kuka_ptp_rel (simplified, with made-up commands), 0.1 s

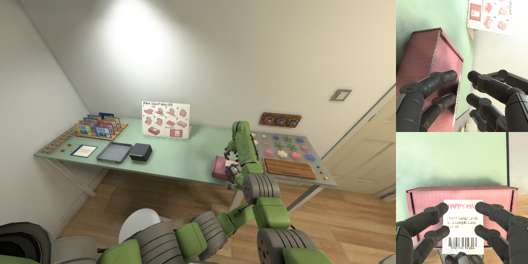R joints -2 33 36 31 140 117 -115, 667 -184 129, 7 -1 -100, -21 -98 0, 36, tips 19 -26 147, 18 26 147, -18 26 147, -18 -26 147. L joints -57 46 -7 36 78 93 68, 587 -155 114, 86 40 -32, 34 3 94, 14, tips 18 15 146, 18 -15 147, -18 -15 146, -18 14 146. Torso joints 753. Base. Camera 119 4 809, 75 5 -66, 6 -100 0

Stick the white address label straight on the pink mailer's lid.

R: PTP_REL {A1 -0.07, A2 0.05, A3 -0.16, A4 0.01, A5 0.06, A6 -0.16, A7 0.16}
R: GRIP(35.9)
L: PTP_REL {A1 0.10, A2 0.23, A3 -0.06, A4 -0.27, A5 0.02, A6 -0.16, A7 0.16}
L: GRIP(13.7)
